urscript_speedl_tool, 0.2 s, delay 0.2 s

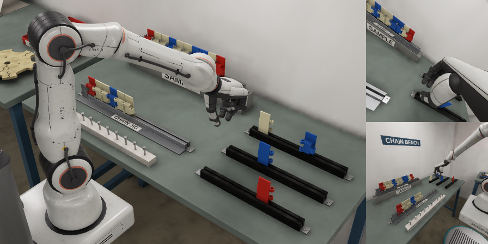R 109 942 1289, 3 100 6, 65 -6 76, 22, tips 21 45 176, 34 88 178, 9 88 178, -14 57 94, -30 55 84. Base. Camera 1097, -1 60 80, 100 2 0

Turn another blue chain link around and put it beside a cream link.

speedl(in_tool([-0.231, 0.036, 0.000, 0.01, 0.00, 0.02]), a=5)
rq_move(214)
set_thumb([0.000, 0.000, 0.000])
set_index([0.000, 0.000, 0.000])
set_middle([0.000, 0.000, 0.000])
set_ring([0.000, 0.000, 0.000])
set_little([0.000, 0.000, 0.000])
set_base([0.000, 0.000, 0.00])
